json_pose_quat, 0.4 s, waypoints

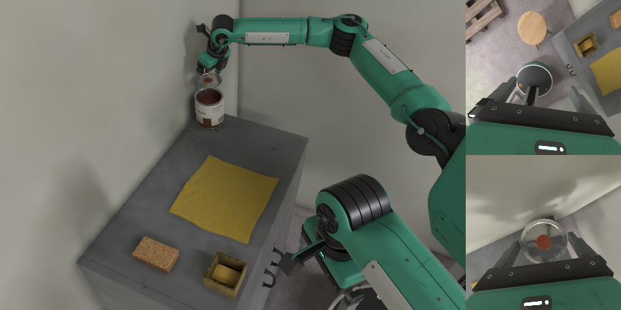R 438 -880 1097, 17 -29 -94, -86 -51 0, 102. L 498 -55 1215, 0 0 -100, 0 -100 0, 110. Camera 740 138 1794, -25 -65 -72, -93 36 1
{"right": {"position": [0.438, -0.880, 1.097], "rotation": [0.084, 0.856, -0.488, 0.150], "gripper": 0.102}, "left": {"position": [0.498, -0.055, 1.215], "rotation": [0.001, -1.000, 0.000, 0.001], "gripper": 0.110}}

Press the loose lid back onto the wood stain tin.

{"right": {"position": [0.438, -0.880, 1.083], "rotation": [0.087, 0.858, -0.484, 0.151], "gripper": 0.092}, "left": {"position": [0.498, -0.054, 1.215], "rotation": [0.000, -1.000, -0.001, 0.001]}}
